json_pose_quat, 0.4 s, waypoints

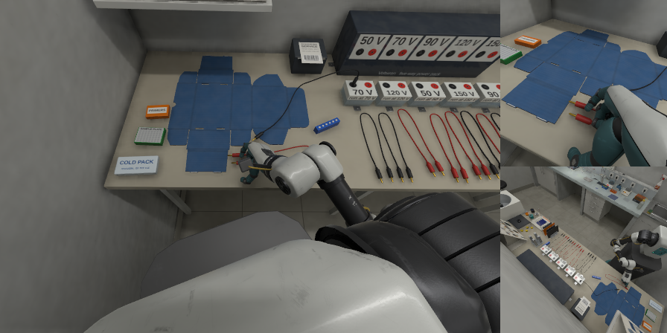R 340 -107 21, 14 45 -88, 96 -28 0, 43, tips 15 7 119, 15 86 120, 7 44 74, -10 40 66, -22 39 60. Base. Head -20 60. Camera 84 -26 576, 40 -17 -90, -34 -94 2
{"arm": {"position": [0.340, -0.107, 0.021], "rotation": [0.144, -0.776, -0.582, -0.196], "gripper": 0.043, "thumb": [0.015, 0.007, 0.119], "index": [0.015, 0.086, 0.120], "middle": [0.007, 0.044, 0.074], "ring": [-0.010, 0.040, 0.066], "little": [-0.022, 0.039, 0.060]}, "base": [0.000, 0.000, 0.000], "head": [-0.350, 1.051]}

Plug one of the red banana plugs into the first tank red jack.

{"arm": {"position": [0.325, -0.102, 0.010], "rotation": [0.140, -0.784, -0.572, -0.196], "gripper": 0.042, "thumb": [0.014, 0.008, 0.119], "index": [0.015, 0.085, 0.119], "middle": [0.007, 0.044, 0.073], "little": [-0.021, 0.039, 0.059]}, "head": [-0.346, 1.048]}
